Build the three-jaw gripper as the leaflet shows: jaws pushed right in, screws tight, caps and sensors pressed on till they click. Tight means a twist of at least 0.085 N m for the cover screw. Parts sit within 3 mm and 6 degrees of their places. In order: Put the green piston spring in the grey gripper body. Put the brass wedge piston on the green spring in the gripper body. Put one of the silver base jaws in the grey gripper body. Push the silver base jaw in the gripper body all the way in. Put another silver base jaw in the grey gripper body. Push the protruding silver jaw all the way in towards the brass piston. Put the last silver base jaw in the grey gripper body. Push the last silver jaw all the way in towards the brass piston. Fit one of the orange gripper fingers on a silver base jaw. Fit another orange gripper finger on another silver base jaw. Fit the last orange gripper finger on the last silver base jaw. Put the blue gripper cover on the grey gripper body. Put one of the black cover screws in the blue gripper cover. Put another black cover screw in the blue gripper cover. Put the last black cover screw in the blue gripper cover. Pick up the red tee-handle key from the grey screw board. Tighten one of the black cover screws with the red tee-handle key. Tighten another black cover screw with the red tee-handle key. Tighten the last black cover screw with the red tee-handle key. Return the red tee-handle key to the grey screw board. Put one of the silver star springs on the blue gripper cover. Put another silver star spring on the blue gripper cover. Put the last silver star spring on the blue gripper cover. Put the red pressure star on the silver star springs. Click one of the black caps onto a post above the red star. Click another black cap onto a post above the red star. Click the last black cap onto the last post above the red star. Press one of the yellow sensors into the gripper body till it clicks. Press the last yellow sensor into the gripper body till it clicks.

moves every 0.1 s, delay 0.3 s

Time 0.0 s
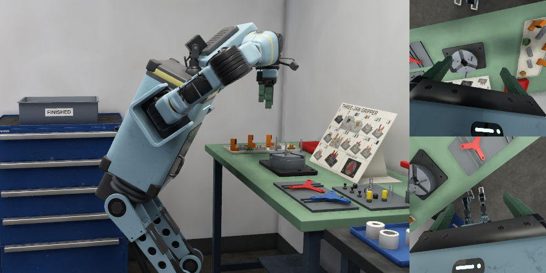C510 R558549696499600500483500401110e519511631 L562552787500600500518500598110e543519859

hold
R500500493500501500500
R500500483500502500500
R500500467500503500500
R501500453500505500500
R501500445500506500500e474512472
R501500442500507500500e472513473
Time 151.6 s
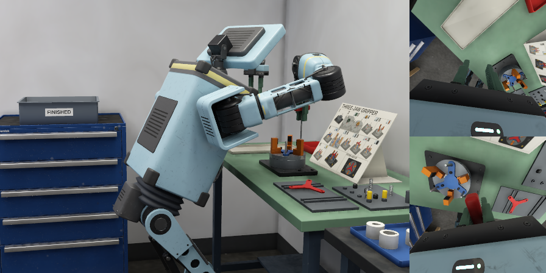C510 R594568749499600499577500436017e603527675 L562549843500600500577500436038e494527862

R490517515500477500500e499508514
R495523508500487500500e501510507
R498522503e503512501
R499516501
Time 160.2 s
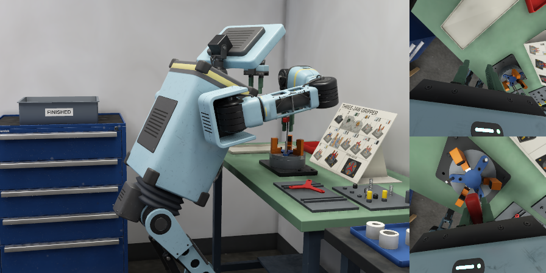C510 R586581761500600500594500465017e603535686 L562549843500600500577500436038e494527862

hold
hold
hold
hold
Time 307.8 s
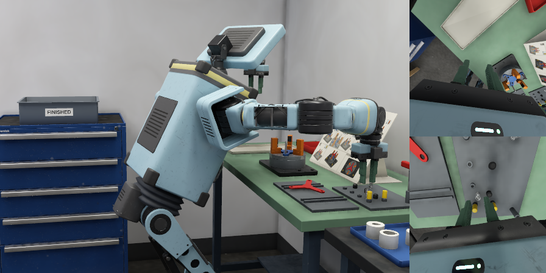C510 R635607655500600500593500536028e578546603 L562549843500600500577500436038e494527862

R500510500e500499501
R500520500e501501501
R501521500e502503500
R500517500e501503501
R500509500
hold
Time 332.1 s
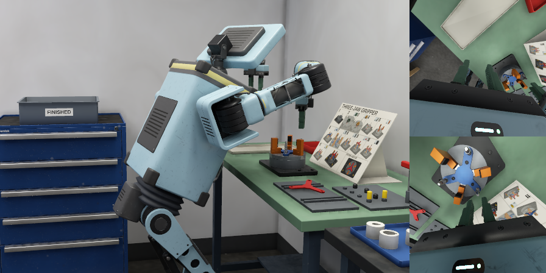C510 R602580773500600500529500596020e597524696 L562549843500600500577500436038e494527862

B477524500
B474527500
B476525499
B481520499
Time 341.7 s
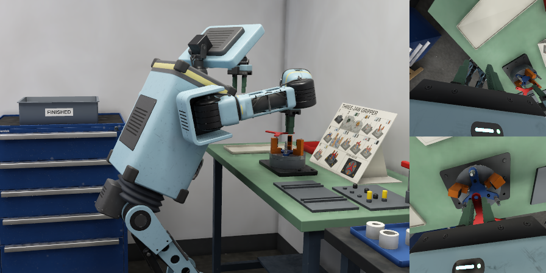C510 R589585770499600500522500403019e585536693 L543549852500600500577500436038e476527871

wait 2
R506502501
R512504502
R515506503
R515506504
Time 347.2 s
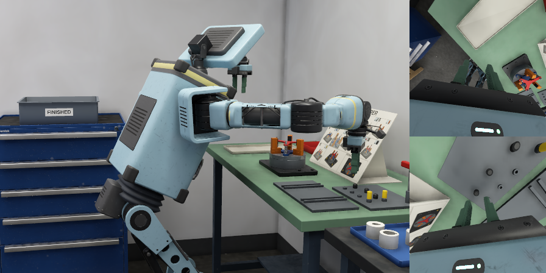C510 R634607688500600500459500409029e579550634 L543549852500600500577500436038e476527871

R500500500
hold
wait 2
R501509500
R502518500
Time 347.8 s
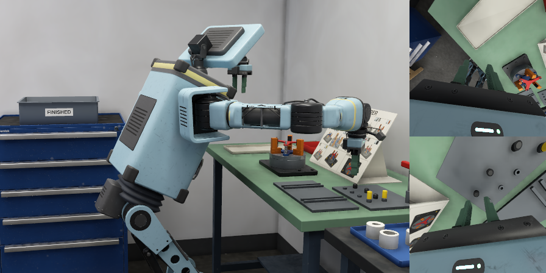C510 R634607688500600500459500409029e579550634 L543549852500600500577500436038e476527871

R503523501
R503522501e502506503
R502519500e501503502
R500514500
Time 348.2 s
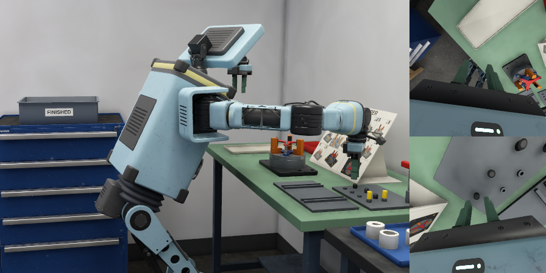C510 R635612688500600500459500409029e579552635 L543549852500600500577500436038e476527871

R500507500
hold
hold
R500499500500500500478
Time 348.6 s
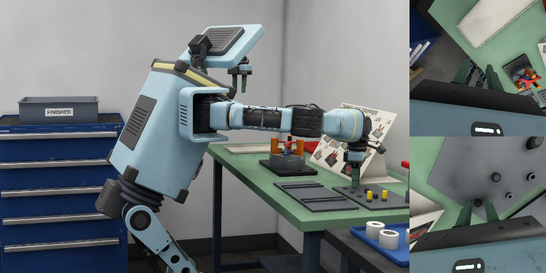C510 R635620688500600500459500409029e579554636 L543549852500600500577500436038e476527871

hold
hold
hold
hold
hold
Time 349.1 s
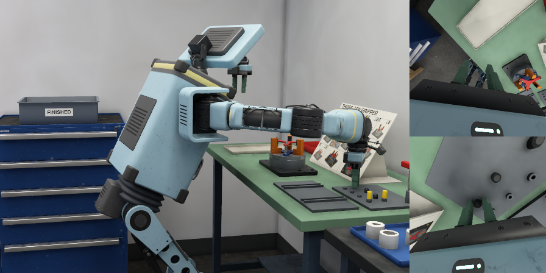C510 R635620688500600500459500409015e579554636 L543549852500600500577500436038e476527871

R500489500
R500476500
R500460501
R499448501
R499442501
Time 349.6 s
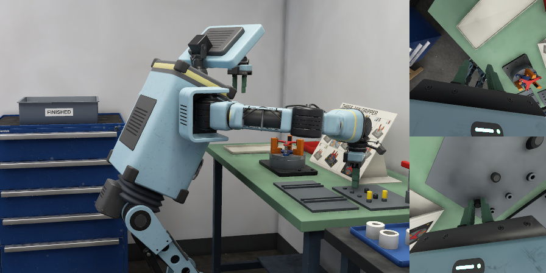C510 R636617688500600500459500409015e579552635 L543549852500600500577500436038e476527871

R498444504500499500500
R494455515500497501500
R489467528500494501500e506483516
R484482542500491500500e508487521
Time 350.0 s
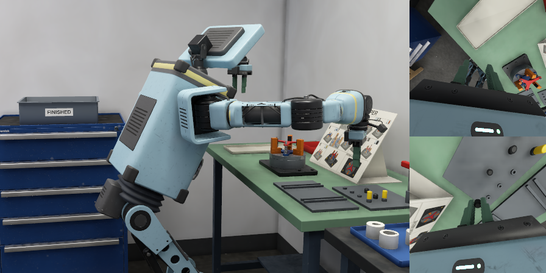C510 R635597688500600500459500409015e579546635 L543549852500600500577500436038e476527871

R480494552500488500500e511493526
R478500556500487501500e511496531
R479500557500488500500
R479500557500488500500
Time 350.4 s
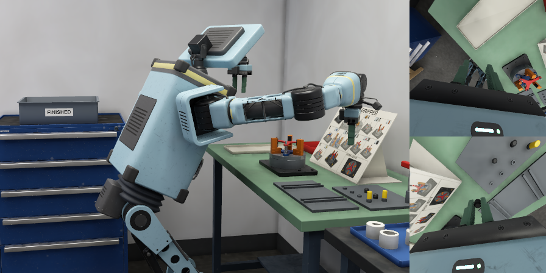C510 R630582702500600500469500405015e582539645 L543549852500600500577500436038e476527871

R478501557500487500500
R478500556501487500500
R478500556501488500500
R478500556500488500500e501495547
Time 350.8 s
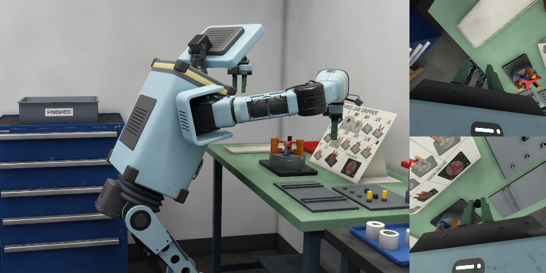C510 R620582727499600499488499401015e587538661 L543549852500600500577500436038e476527871

R479500556500488500500e498496549
R480500552500488500500e495496546
R482501547501489500500e494499544
R485502538501492500500
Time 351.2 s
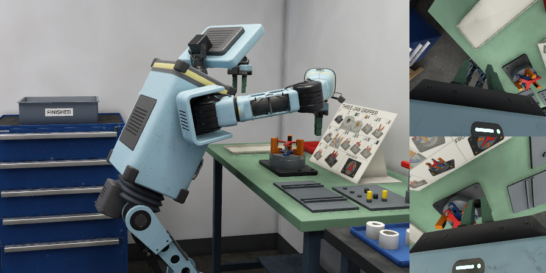C510 R612582749499600499504500400015e588537676 L543549852500600500577500436038e476527871

R489505528500494500500
R495507515
R498509505
R500507501501499500500
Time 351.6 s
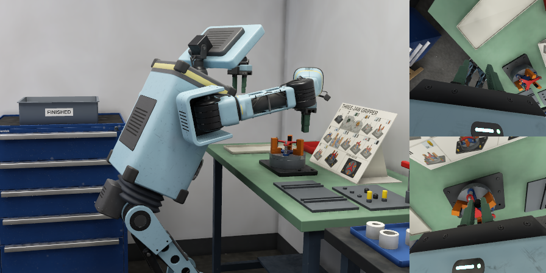C510 R603583770499600499521500402015e584537697 L543549852500600500577500436038e476527871

hold
R500501500
hold
hold
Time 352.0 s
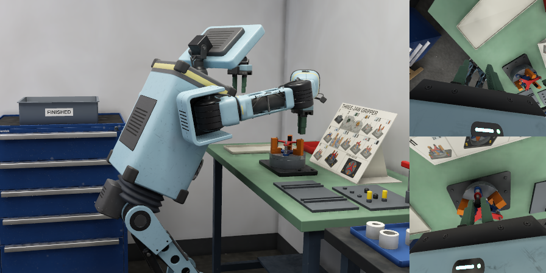C510 R602586773499600500523500403015e584538698 L543549852500600500577500436038e476527871

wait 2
R500506499500501500500
R499512499
R499513500
R500509500
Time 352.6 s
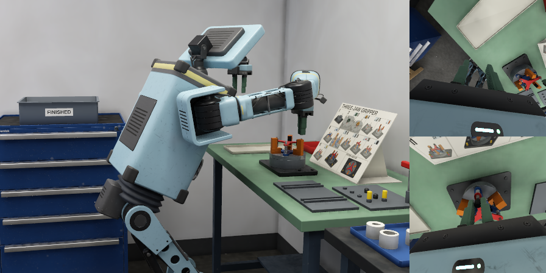C510 R602586773499600500523500403015e585538698 L543549852500600500577500436038e476527871

R500505500
hold
R500504500499500500500
hold
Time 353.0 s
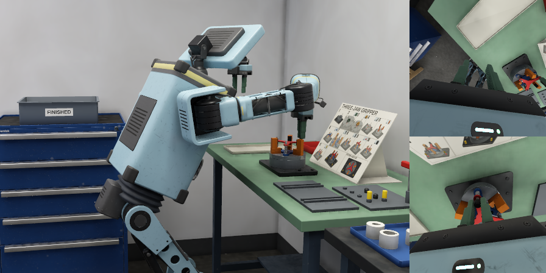C510 R602590773499600500522500403015e585540698 L543549852500600500577500436038e476527871

R500503500
R500498500
R500492500
R500488500
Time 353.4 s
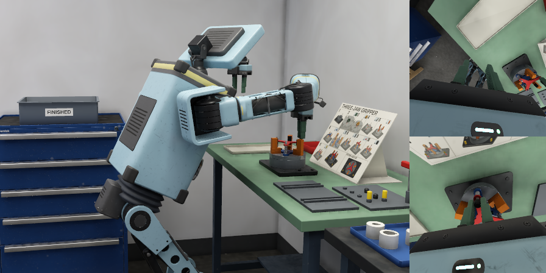C510 R602590773500600500522500403015e585540698 L543549852500600500577500436038e476527871

R500488500
R500492500
R500496500
hold
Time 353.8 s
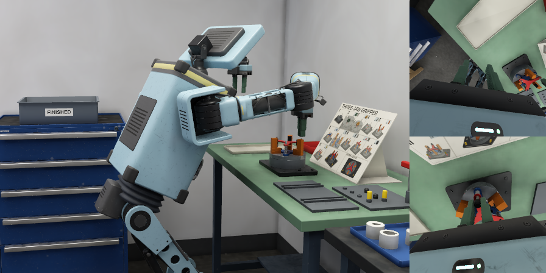C510 R602587773500600500522500403015e585538698 L543549852500600500577500436038e476527871

hold
hold
hold
hold
R500506500
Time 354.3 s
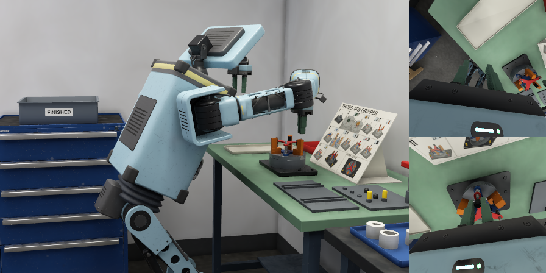C510 R602585773500600499522500403015e584538698 L543549852500600500577500436038e476527871

R501511500
R501511500
R501509500
R500508500
R500507500
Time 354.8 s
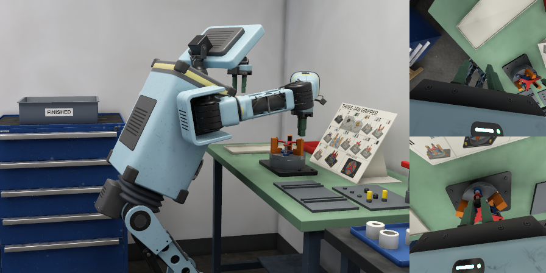C510 R602588773500600499522500403015e585539698 L543549852500600500577500436038e476527871

hold
hold
hold
R500502500
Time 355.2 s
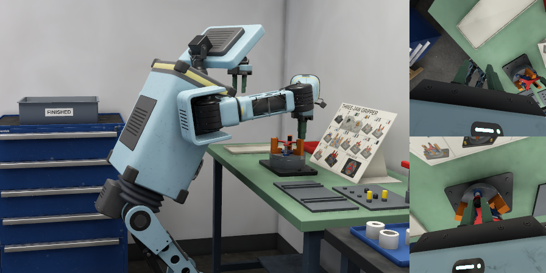C510 R603591773500600499522500403015e585541698 L543549852500600500577500436038e476527871

R500505500
R500507500
R500507500
R500508500
R499507500
